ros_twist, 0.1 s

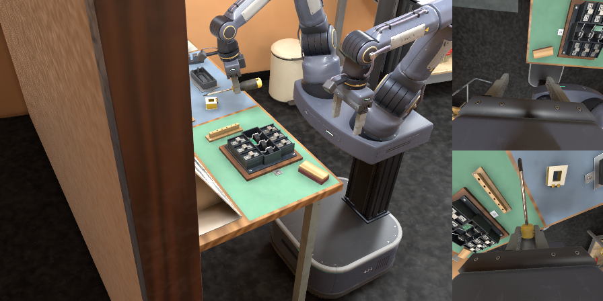R 428 -156 988, -18 8 -98, -39 -92 0, 26. L 340 290 1102, 0 0 -100, 0 -100 0, 80. Base. Camera 1146 1092 1915, -36 -67 -64, -88 48 0

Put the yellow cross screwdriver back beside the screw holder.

right_twist: {linear: {x: 0.015, y: -0.029, z: -0.104}, angular: {x: -0.10, y: -0.27, z: 0.62}}
right_gripper: {position: 0.000}
left_twist: {linear: {x: 0.000, y: 0.000, z: 0.000}, angular: {x: 0.00, y: 0.00, z: 0.00}}
left_gripper: {position: 0.080}
cmd_vel: {linear: {x: 0.000, y: 0.000}, angular: {z: 0.00}}
